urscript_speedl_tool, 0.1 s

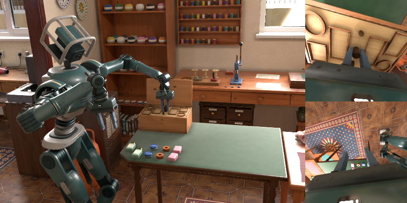R -219 608 1363, 17 98 -4, -95 18 26, 49. L 45 831 2104, 0 100 1, -96 0 28, 21. Base. Camera 1740, -2 35 94, 100 5 0

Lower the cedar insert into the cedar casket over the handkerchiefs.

speedl(in_tool([0.000, 0.000, 0.000, 0.00, 0.00, 0.00]), a=5) # right
rq_move(140) # right
speedl(in_tool([0.004, -0.002, 0.024, 0.00, 0.00, 0.00]), a=5) # left
rq_move(254) # left
set_base([0.000, 0.000, 0.00])
